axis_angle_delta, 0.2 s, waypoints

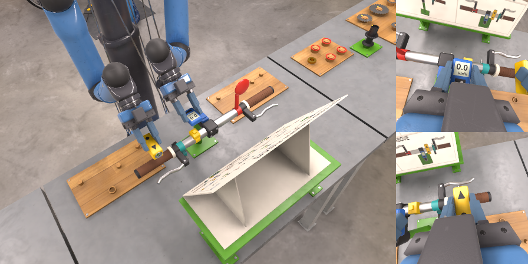R 532 -212 243, 69 -4 -72, -1 -100 4, 33. L 516 -50 244, 71 0 -71, 0 -100 0, 43. Base. Camera 1066 -377 973, -52 32 -79, 60 80 -6

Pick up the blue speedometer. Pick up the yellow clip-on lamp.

right position: 0.1 0.1 0.0; rotation: -0.86 0.45 -0.25 0.1; gripper: 0.0
left position: 0.0 0.1 0.0; rotation: 0.48 0.13 -0.87 0.7; gripper: 3.3
base: 0.0 0.0 0.0
